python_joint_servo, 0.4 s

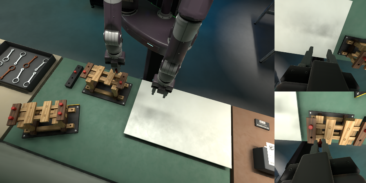R joints -35 27 20 110 -1 24 -4, 351 12 183, 0 -1 -100, 64 -77 1, 15. L joints 19 14 29 127 1 11 6, 302 271 179, 0 0 -100, 42 -91 0, 48. Torso joints 881. Base. Camera 650 388 819, -38 -28 -88, -67 74 5
right.servo_j([-0.607, 0.469, 0.345, 1.912, -0.021, 0.415, -0.070])
right.gripper.move(0.015)
left.servo_j([0.327, 0.236, 0.507, 2.213, 0.011, 0.185, 0.097])
left.gripper.move(0.048)
torso.move(0.881)
base.move(0.000, 0.000, 0.000)

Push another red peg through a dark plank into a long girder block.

right.servo_j([-0.713, 0.496, 0.353, 1.889, 0.005, 0.401, 0.011])
right.gripper.move(0.010)
left.servo_j([0.327, 0.237, 0.507, 2.212, 0.015, 0.185, 0.093])
